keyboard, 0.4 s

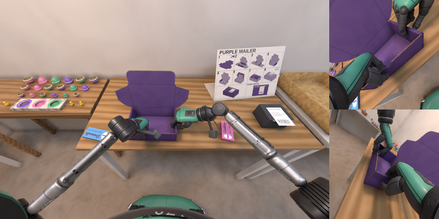R 56 501 324, -28 96 8, -94 -29 20, 0, tips 15 40 121, 16 61 124, 7 45 60, -10 43 56, -22 42 51. L -98 506 285, -2 100 -5, -20 -5 -98, 0, tips 16 -37 123, 21 -49 125, 5 -48 124, -12 -45 121, -28 -82 110. Base. Head 3 43. Camera 550, 0 75 66, 100 1 0

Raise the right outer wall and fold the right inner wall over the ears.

R> d1 f3 k2 l8 thumb 0 1 0 index 0 -1 1
